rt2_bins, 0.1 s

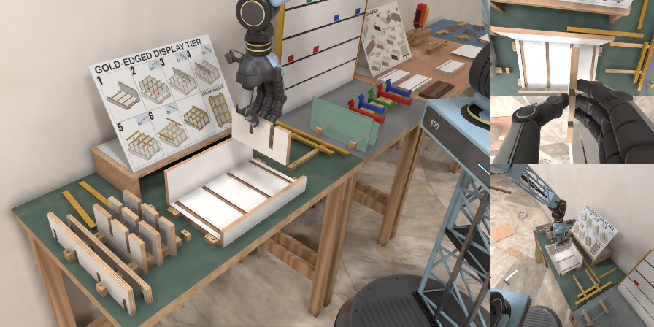R 592 -177 262, -6 -7 -100, -79 -61 9, 6, tips 0 -16 175, 30 14 178, 0 14 178, -30 14 178. Base. Camera 794 799 768, -15 -82 -55, -99 15 3

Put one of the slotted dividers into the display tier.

0 116 112 124 127 129 128 255 128 128 128 128 128 128 128 128 128 128 128 128 128 128 128
